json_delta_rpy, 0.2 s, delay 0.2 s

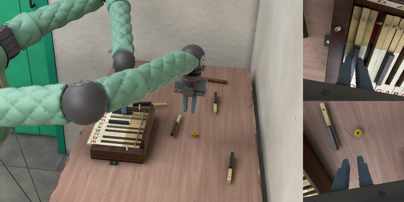R 851 84 143, 0 0 -100, 99 -14 0, 16. L 595 162 66, -1 0 -100, -1 -100 0, 10. Base. Camera 892 -1284 1024, -11 84 -53, 99 13 1

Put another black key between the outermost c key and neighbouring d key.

{"left": {"position": {"x": -0.2, "y": -0.2, "z": -0.7}, "grip": 0.00}}
